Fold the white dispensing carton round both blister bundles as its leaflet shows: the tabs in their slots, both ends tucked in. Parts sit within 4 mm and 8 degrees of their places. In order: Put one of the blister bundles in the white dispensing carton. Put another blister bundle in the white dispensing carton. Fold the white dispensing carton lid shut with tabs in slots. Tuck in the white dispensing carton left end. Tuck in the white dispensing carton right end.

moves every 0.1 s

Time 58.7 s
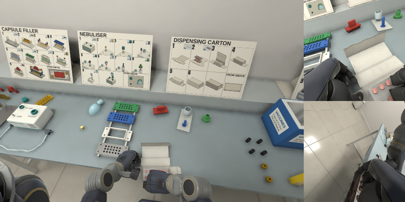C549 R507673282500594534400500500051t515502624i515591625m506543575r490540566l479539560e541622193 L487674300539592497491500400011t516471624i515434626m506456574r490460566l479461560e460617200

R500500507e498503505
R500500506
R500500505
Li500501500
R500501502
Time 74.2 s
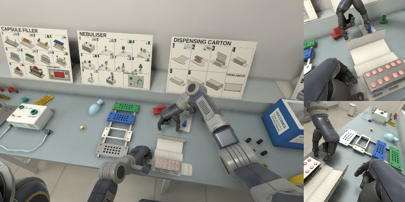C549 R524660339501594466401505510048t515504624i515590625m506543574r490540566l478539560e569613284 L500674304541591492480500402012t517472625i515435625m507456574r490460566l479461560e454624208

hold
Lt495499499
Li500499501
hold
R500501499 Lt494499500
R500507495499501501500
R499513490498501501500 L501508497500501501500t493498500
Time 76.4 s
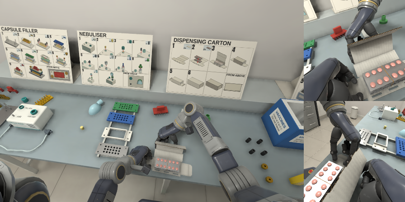C549 R520672319499590456401504510047t515504624i515589625m506543574r490540566l478539560e568624269 L500674304540591492480501402012t516472624i515435625m507456574r490460566l479461560e453624208

R497489490500500498500 Lt490500499
R496486488499501489500e503501497
R494484487497503480500i501500500
R494486490491507478500 Lt497498500i500502500
R494490493485511480500 Lt500492498i501508498m500500498r500500498l500500498
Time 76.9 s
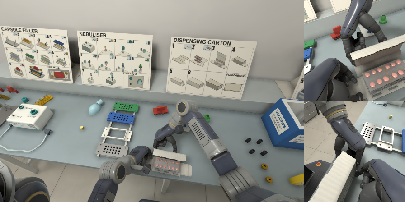C549 R518665313518584449406529515048t515504624i514590626m506543574r490540566l478539560e567624270 L500674304540591492480500402012t515472624i515434625m507456574r490460566l479461560e453624208

R495493495481515483500i502500500 Lt501487497i502513496m500500497r500500497l501500497
R496495497479519486500 Lt500486496i502514496m500500497
R497496498479523488500i502499500 Lt499488497i501507498m500500497r500500497l501499497
R499498498480527490500 Lt496504501i498489503m499500502r500500502l500500502
R500499497483529492500 Lt495510503
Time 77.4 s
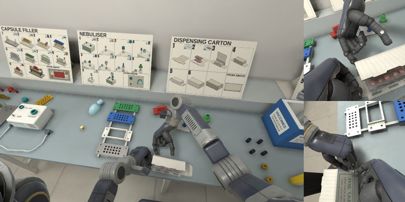C549 R516661310508553416427561531048t515504624i515590625m506543574r490540566l478539560e563620276 L500675304540591491479500402000t519463621i517446622m507456570r491460562l479461556e454624208

R500499495486529494500 Lt494513504i498487504m500500502r500500502l500500503
R500498494490529494500 Lt493513503i498487503m500500502r499500502
R499498493494528494500 Lt492513503i498488503l500500501
R498499493498527494500 Lt492514503i498487503
R497499494501524494500i500498500 Lt492514502i498488502
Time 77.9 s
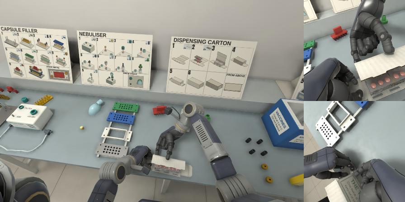C549 R514660307465540416458574553048t515504624i516590625m506543574r490540566l478539560e564628262 L500674304541591493480501402006t518467624i516437625m506456574r490460566l479461560e453624208

R498499496501514496500 Lt492515502i498489502
Lt491516501
hold
Lt491516501i498492501
hold
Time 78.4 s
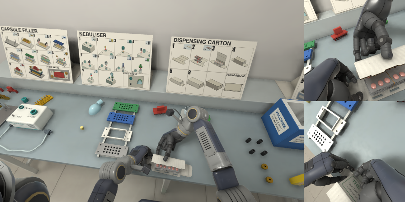C549 R513660306456542421468575558048t515504624i516590625m506543574r490540566l478539560e564630257 L500674305541591493480502402012t516471624i515433626m506456574r490460566l479461560e453624208

Ri499498500 Lt491514501
R499500498 Li498494500
R498501497 Li499495500
Li499497500
Li500503500
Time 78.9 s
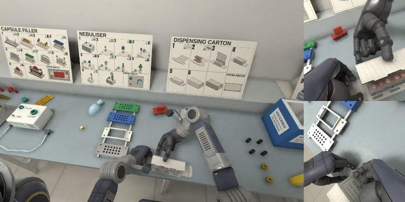C549 R513660306456542421468575558047t515504624i515589625m506543574r490540566l478539560e564630257 L500674305541591493480501402016t516473624i514427626m506456574r490460566l479461560e453624208

Li501506499
Li501506499
R498500497502509497500 Lt491513501
R496500493505524493500i500500501 Lt490512501i500505499
R495501489512527493500 Li501505499
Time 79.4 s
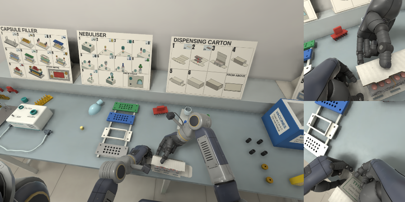C549 R511661304443550435487572568047t515504624i515589626m506543574r490540566l478539560e562633248 L500674304540591492480501402015t516474624i515431625m506456574r490460566l479461560e453624208

R496502488521516496500 Li501506499
R497504490526506497500 Lt490511501i500503500
R498506491528503497500t500505500i501498500 L500509496i500500501
R499507492527501498500t500508500i501495500m500500498r500500498l501500498
R499507493526500498500m500500497r500500497 Li500499500
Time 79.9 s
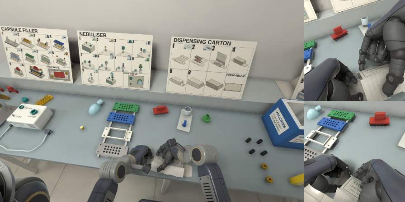C549 R510664301441576473498532595043t516507624i516587626m506543573r490540565l479539559e552633217 L500674305540591492480501402012t516472625i516435626m506456574r490460566l479461560e453624209

R501507495524497498500t500507500i500495500m500500497l501500497
R502507496521492498500t500508500i500493500m500500497r500500497 Lt489512501
R503507498519490498500t499508500m500500497r500500497l500500498
R504507500516489499500t499505500i500496500m500500497l500500498
R505505500512488498500t498503500m500500497r500501498l500500498
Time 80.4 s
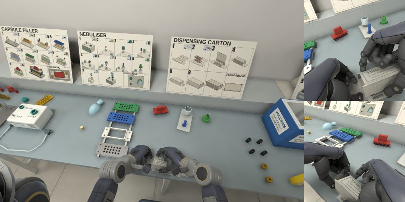C549 R512668301446584493482497598034t517514625i516582626m506543569r490540561l479539555e548628202 L500674305541591492480501402012t515472625i516435625m506456574r490460566l479461560e453624209

R504504501509487498500l500501499 Lt489512500
R502502501506490498500t499501500m500501500
R501501501502495499500t499500500i500499500m500500502r500500501l500500501
Rt498500500m500500503r500500502l500500502
Lt489512500
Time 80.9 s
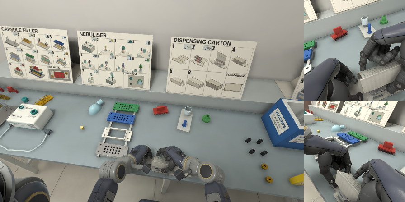C549 R513668301449586494471490595035t517514625i515583626m506544569r490541562l478540556e549629204 L500674305540591492480501402012t515472625i516435625m506456574r490460566l479461560e453624209

Rt498500500m500500503r500500502l500500502
R500499500494498499500t499500500i500499500m500500501r500500501l500499500
R500495501484496496500t500501500i500499500m500500499r500500499l500500499 Lt489512500
R500492503476498496500t500499500i500501500
R499491504471505499500t500497500i500502500
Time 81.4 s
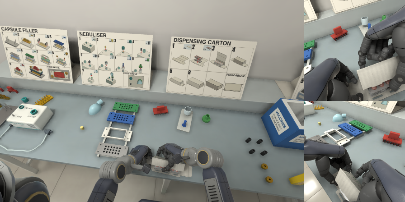C549 R513666301453583470470517594038t517512625i515586626m506544569r490541562l478540556e552632214 L500674305540591492480501402013t515473624i516435625m506456574r490460566l479461560e453624208

R498492504471509501500t500496500i501503500
R498492505472508502500t499490500i500506500m500500502r500500501l500500501
R498493506474506502500t499491500i501506500m500499504r500500502l500500502 Lt489510500
R498494506476504501500t498492499i500505499m500499505
R499496507478499502500t498498500i500502500m500500505r500500504l501499503
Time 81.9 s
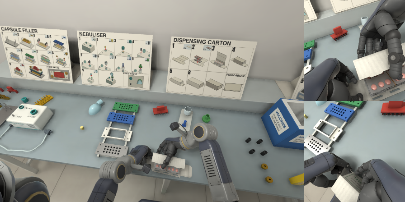C549 R512661303445558440479560577055t516500624i515596625m506543573r490541563l478540557e557635237 L500674305540591492480501402013t515473624i516435625m506456574r490460566l479461560e453624208

R501498508480495503500t499509500i500492501m500500501r500500502l501499501 Lt490509500
R501498506485494502500m500500499r499500500l501500500
R500499502493497501500t500509500m500500497r500500498l500500498
Rt500504500i500490501r500500498
Ri501490501m500500498r500500498l500500499 Lt490507500
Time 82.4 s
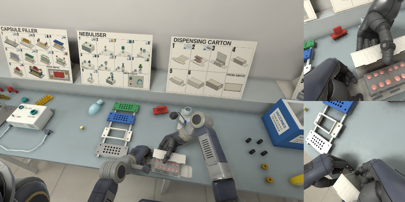C549 R513660305447544428473572564048t515506625i514594626m506544571r490540563l479539557e560633249 L500674304540591492480500402014t515474624i516435625m506456574r490460566l479461560e453624208

Ri501492501m500500498l500501499 Lt490507501
Rt500503500m500500498r500501498 Lt490507501
Rm500500498r500501498l500501498 Lt490507501
R499498499498501500500t500502500m500500497r500501497l500501498 Lt490506500
R499494499494503499500t500501500i500495500 Lt490506500
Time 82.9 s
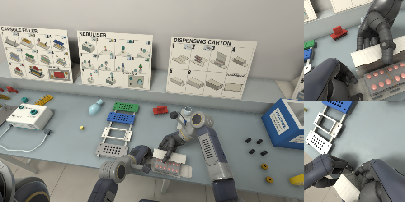C549 R513660305446543427474574563047t515507624i515593626m506544568r490542560l478541555e560633250 L500674304540591492480500402013t515473624i516435625m506456574r490460566l479461560e453624208

R498491500491506498500t500499500i500496500r500500499l501500499
R497490500489508498500i500498500m500500501r500500501l501499500
R498492500491507498500t500495500m500500506r500499506l501497504
R499496499496505498500r500499506 Lt490505500
R499501499501502499500m500500506
